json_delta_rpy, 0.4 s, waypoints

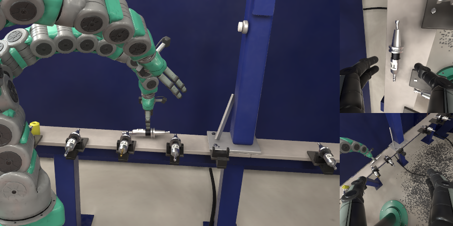R 478 -257 504, 63 34 -70, 26 -94 -22, 126, tips 0 -75 146, 12 74 147, -12 74 147. L 777 239 107, 21 24 -95, -55 -77 -31, 78, tips 0 48 145, 12 -47 147, -12 -47 147. Camera -196 -1171 899, 56 72 -40, 80 -59 5

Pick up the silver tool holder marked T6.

{"right": {"position": {"x": 0.2, "y": 0.1, "z": 0.2}}, "left": {"position": {"x": 6.1, "y": 5.5, "z": -18.4}, "rotation": {"roll": -0.2, "pitch": -0.8, "yaw": -0.2}, "thumb": {"thumb_x": 0.0, "thumb_y": 0.1, "thumb_z": 0.0}, "index": {"index_x": 0.0, "index_y": -0.6, "index_z": -0.3}, "middle": {"middle_x": 0.0, "middle_y": -0.6, "middle_z": -0.3}}}
